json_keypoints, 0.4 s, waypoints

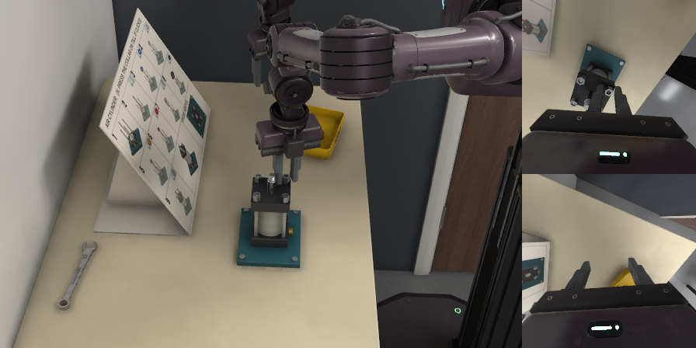R 448 -284 934, 0 0 -100, -91 -43 0, 70. L 412 133 994, 0 0 -100, -95 -32 0, 20. Base. Camera 424 1305 1995, 2 -76 -65, -100 -4 2
{"right": {"points": [448.2, -284.7, 1054.5, 489.3, -265.2, 934.6, 407.5, -303.6, 934.3]}, "left": {"points": [412.2, 132.5, 1114.2, 393.3, 126.3, 994.1, 431.2, 139.0, 994.2]}, "base": [0.0, 0.0, 0.000]}

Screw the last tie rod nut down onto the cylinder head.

{"right": {"points": [448.1, -284.6, 1054.3, 489.2, -265.2, 934.4, 407.4, -303.6, 934.2]}, "left": {"points": [411.0, 132.7, 1114.6, 404.8, 113.9, 994.6, 418.6, 151.4, 994.7]}, "base": [-0.1, -0.1, 0.000]}
